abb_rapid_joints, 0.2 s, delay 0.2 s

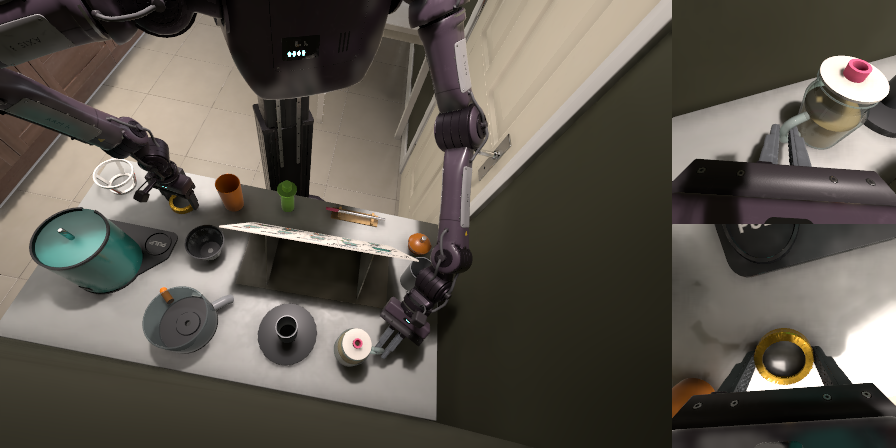R joints 6 82 -109 112 15 -29 -55, 12 -361 775, 0 0 -100, -64 -77 0, 75. L joints 40 16 -62 43 -29 10 -153, 612 16 814, 40 -68 -61, -86 -51 0, 11. Torso joints 860. Base. Camera 610 -202 1606, -40 27 -88, 37 92 11
T_ROB_R: MoveAbsJ [5.9,82.0,-109.1,111.8,15.1,-29.0,-54.9], vmax, fine, tool0;
T_ROB_R: g_MoveTo 74.9;
T_ROB_L: MoveAbsJ [40.0,16.0,-62.2,42.9,-28.8,10.4,-152.9], vmax, fine, tool0;
T_ROB_L: g_MoveTo 11.3;
Set_torso [859.9];
Set_base [0.0,0.0,0.0];

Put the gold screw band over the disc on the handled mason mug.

T_ROB_R: MoveAbsJ [5.8,83.4,-109.1,113.3,15.4,-28.9,-55.4], vmax, fine, tool0;
T_ROB_R: g_MoveTo 65.2;
T_ROB_L: MoveAbsJ [39.9,16.1,-62.2,43.0,-28.6,10.3,-153.1], vmax, fine, tool0;
T_ROB_L: g_MoveTo 0.1;
Set_base [0.1,-0.1,0.0];
